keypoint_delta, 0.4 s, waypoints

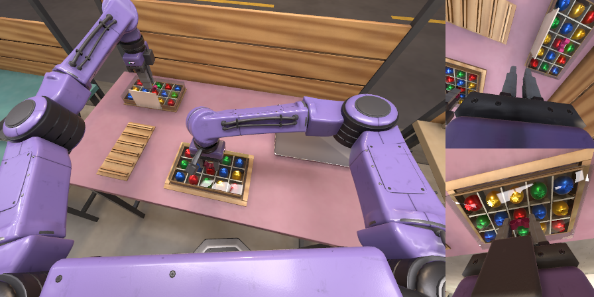R -44 550 282, 0 100 0, 98 0 -22, 39. L -264 428 545, 0 100 0, 4 0 100, 17. Base. Head -2 58. Camera 1460, 0 85 53, 100 0 0

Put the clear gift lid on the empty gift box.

R500500500477500505522500495 L500500500 B500500500
